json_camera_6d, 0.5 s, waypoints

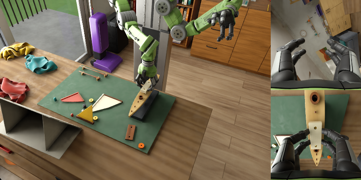R 61 -22 1169, -1 72 69, 89 32 -32, 26, tips 19 -21 146, 18 21 146, -18 21 146, -18 -21 146. L 357 -249 906, -45 67 -59, 47 74 49, 60, tips 18 38 147, 18 -38 147, -18 -38 146, -18 38 146. Base. Camera 935, 1 -72 -69
{"right": {"position": [0.061, -0.022, 1.169], "rotation": [0.450, -0.616, 0.647, 0.893, 0.317, -0.319], "gripper": 0.026, "thumb": [0.019, -0.021, 0.146], "index": [0.018, 0.021, 0.146], "middle": [-0.018, 0.021, 0.146], "ring": [-0.018, -0.021, 0.146]}, "left": {"position": [0.357, -0.249, 0.906], "rotation": [-0.762, 0.059, 0.645, 0.470, 0.737, 0.487], "gripper": 0.060, "thumb": [0.018, 0.038, 0.147], "index": [0.018, -0.038, 0.147], "middle": [-0.018, -0.038, 0.146], "ring": [-0.018, 0.038, 0.146]}, "base": [0.000, 0.000, 0.000]}

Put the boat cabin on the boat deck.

{"right": {"position": [0.061, -0.011, 1.180], "rotation": [0.451, -0.616, 0.645, 0.892, 0.318, -0.320], "gripper": 0.011, "thumb": [0.019, 0.001, 0.137], "index": [0.018, -0.011, 0.131], "middle": [-0.018, -0.011, 0.130], "ring": [-0.018, 0.011, 0.130]}, "left": {"position": [0.357, -0.250, 0.906], "rotation": [-0.761, 0.060, 0.646, 0.470, 0.736, 0.487], "gripper": 0.060, "thumb": [0.018, 0.038, 0.147], "index": [0.018, -0.038, 0.147], "middle": [-0.018, -0.039, 0.146], "ring": [-0.018, 0.038, 0.146]}, "base": [0.000, 0.000, 0.000]}
